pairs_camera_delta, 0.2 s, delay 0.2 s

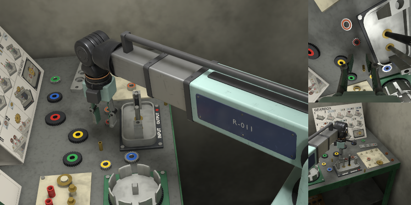R -134 45 1368, 6 78 63, 94 18 -30, 35. Base. Camera 934, -5 -78 -62

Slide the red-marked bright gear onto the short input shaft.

position x=+4 y=-15 z=+22 rotation rx=+1.7 ry=+25.5 rz=+20.4 | base forward=+0 left=+0 turn_left=+0.0
